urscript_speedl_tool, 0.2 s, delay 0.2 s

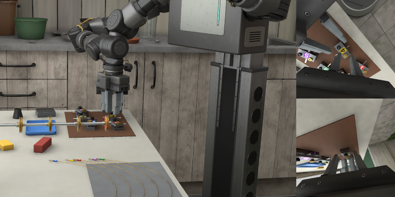R -105 410 1624, 6 70 -72, 100 0 8, 45. L -101 401 1574, 0 100 0, 70 0 -71, 28. Base. Camera 443, 1 22 98, 100 -4 0

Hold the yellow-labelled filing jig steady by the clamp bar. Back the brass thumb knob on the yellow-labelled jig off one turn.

speedl(in_tool([0.005, 0.002, 0.009, 0.00, 0.00, 0.00]), a=5) # right
rq_move(151) # right
speedl(in_tool([-0.003, 0.001, 0.006, 0.00, 0.00, 0.00]), a=5) # left
rq_move(191) # left
set_base([0.000, 0.000, 0.00])
